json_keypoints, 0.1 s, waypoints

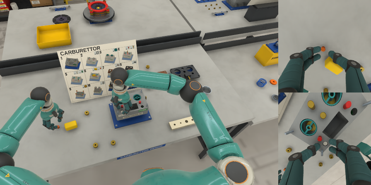R 518 31 121, -4 -2 -100, -73 -68 4, 22, tips 0 -20 146, 12 19 147, -12 19 147. L 566 362 45, -1 1 -100, 68 -73 -1, 19, tips 0 19 145, 12 -17 146, -12 -18 146. Base. Camera 24 136 932, 56 -22 -80, -29 -96 6
{"right": {"points": [523.3, 32.6, 241.0, 533.6, 44.8, 120.2, 502.8, 16.3, 122.0], "thumb": [0.0, -20.2, 145.7], "index": [11.5, 18.9, 146.6], "middle": [-11.5, 18.9, 146.6]}, "left": {"points": [567.5, 360.5, 164.8, 579.6, 347.1, 44.6, 552.9, 376.0, 45.1], "thumb": [0.0, 18.8, 145.1], "index": [11.5, -17.4, 146.3], "middle": [-11.5, -17.8, 146.4]}, "base": [0.0, 0.0, 0.000]}

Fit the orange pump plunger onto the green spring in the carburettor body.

{"right": {"points": [519.3, 13.5, 267.1, 542.0, 37.2, 145.7, 486.8, -14.1, 148.8], "thumb": [0.0, -39.2, 145.7], "index": [11.5, 38.4, 146.7], "middle": [-11.5, 38.4, 146.6]}, "left": {"points": [567.4, 360.5, 165.0, 579.4, 347.1, 44.8, 552.9, 375.8, 45.3], "thumb": [0.0, 19.1, 145.2], "index": [11.5, -16.8, 146.6], "middle": [-11.5, -17.7, 146.4]}, "base": [0.5, -0.7, 0.000]}
